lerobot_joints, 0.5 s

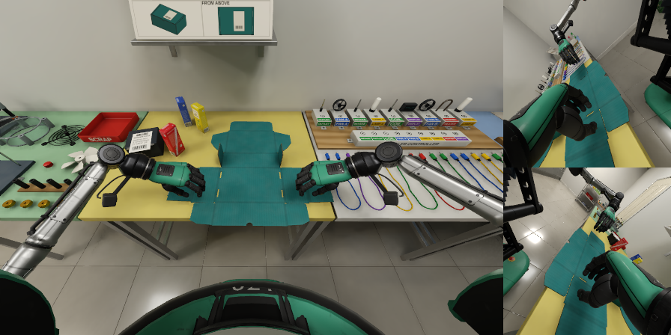R joints 22 65 -37 110 108 -58 -74, 377 -179 932, 9 22 -97, 0 98 22, 29, tips 15 25 125, 21 69 125, 4 69 125, -12 70 122, -28 71 109. L joints 5 43 -8 110 90 -79 -71, 376 184 928, 8 -22 -97, 0 97 -22, 30, tips 15 -24 124, 21 -69 125, 4 -69 125, -12 -69 122, -28 -72 109. Torso joints 341. Base. Head 0 48. Camera 94 0 1394, 64 0 -77, 0 -100 0
{"right_j1.pos": 21.9, "right_j2.pos": 65.4, "right_j3.pos": -36.6, "right_j4.pos": 110.2, "right_j5.pos": 108.0, "right_j6.pos": -57.9, "right_j7.pos": -73.5, "right_grip.pos": 31, "right_thumb_x.pos": 14.8, "right_thumb_y.pos": 24.5, "right_thumb_z.pos": 124.5, "right_index_x.pos": 20.8, "right_index_y.pos": 68.9, "right_index_z.pos": 125.5, "right_middle_x.pos": 4.1, "right_middle_y.pos": 69.1, "right_middle_z.pos": 125.2, "right_ring_x.pos": -12.2, "right_ring_y.pos": 69.7, "right_ring_z.pos": 121.7, "right_little_x.pos": -27.7, "right_little_y.pos": 71.4, "right_little_z.pos": 109.4, "left_j1.pos": 5.0, "left_j2.pos": 43.3, "left_j3.pos": -8.0, "left_j4.pos": 109.6, "left_j5.pos": 89.7, "left_j6.pos": -79.4, "left_j7.pos": -71.3, "left_grip.pos": 31, "left_thumb_x.pos": 15.1, "left_thumb_y.pos": -24.2, "left_thumb_z.pos": 124.2, "left_index_x.pos": 20.8, "left_index_y.pos": -68.6, "left_index_z.pos": 125.2, "left_middle_x.pos": 4.3, "left_middle_y.pos": -69.0, "left_middle_z.pos": 125.3, "left_ring_x.pos": -12.3, "left_ring_y.pos": -69.3, "left_ring_z.pos": 121.7, "left_little_x.pos": -27.9, "left_little_y.pos": -71.8, "left_little_z.pos": 109.4, "t1.pos": 341.4, "forward.pos": 0.0, "left.pos": 0.0, "turn_left.pos": 0.0, "pan.pos": -0.1, "tilt.pos": 48.1}

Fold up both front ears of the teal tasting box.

{"right_j1.pos": 15.3, "right_j2.pos": 66.0, "right_j3.pos": -37.4, "right_j4.pos": 109.1, "right_j5.pos": 108.3, "right_j6.pos": -53.6, "right_j7.pos": -79.9, "right_grip.pos": 30, "right_thumb_x.pos": 14.7, "right_thumb_y.pos": 24.0, "right_thumb_z.pos": 124.6, "right_index_x.pos": 20.7, "right_index_y.pos": 68.3, "right_index_z.pos": 125.4, "right_middle_x.pos": 4.1, "right_middle_y.pos": 68.9, "right_middle_z.pos": 125.1, "right_ring_x.pos": -12.2, "right_ring_y.pos": 69.8, "right_ring_z.pos": 121.7, "right_little_x.pos": -27.6, "right_little_y.pos": 71.0, "right_little_z.pos": 109.4, "left_j1.pos": -2.0, "left_j2.pos": 43.1, "left_j3.pos": -7.1, "left_j4.pos": 108.2, "left_j5.pos": 89.0, "left_j6.pos": -76.1, "left_j7.pos": -77.7, "left_grip.pos": 31, "left_thumb_x.pos": 15.1, "left_thumb_y.pos": -24.6, "left_thumb_z.pos": 124.3, "left_index_x.pos": 20.8, "left_index_y.pos": -68.5, "left_index_z.pos": 125.1, "left_middle_x.pos": 4.3, "left_middle_y.pos": -69.1, "left_middle_z.pos": 125.2, "left_ring_x.pos": -12.3, "left_ring_y.pos": -69.2, "left_ring_z.pos": 121.6, "left_little_x.pos": -27.9, "left_little_y.pos": -71.4, "left_little_z.pos": 109.4, "t1.pos": 341.3, "forward.pos": 0.0, "left.pos": 0.0, "turn_left.pos": 0.0, "pan.pos": 0.0, "tilt.pos": 48.1}
